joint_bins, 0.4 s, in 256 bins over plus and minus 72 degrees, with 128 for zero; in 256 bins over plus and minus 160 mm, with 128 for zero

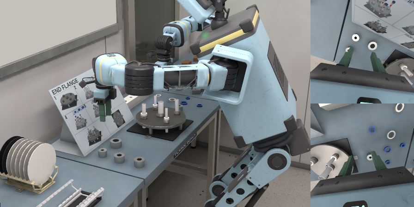R joints 127 55 -107 127 -90 79 -99, 401 -230 138, -1 1 -100, -17 -98 -1, 54. L joints 127 48 -103 101 -85 83 -128, 518 258 165, 0 0 -100, -1 -100 0, 53. Torso joints 401. Base. Camera -121 1867 908, 24 -90 -37, -97 -26 -1

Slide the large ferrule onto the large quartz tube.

123 150 119 126 115 121 107 124 128 128 128 128 128 128 128 123 127 128 128 128
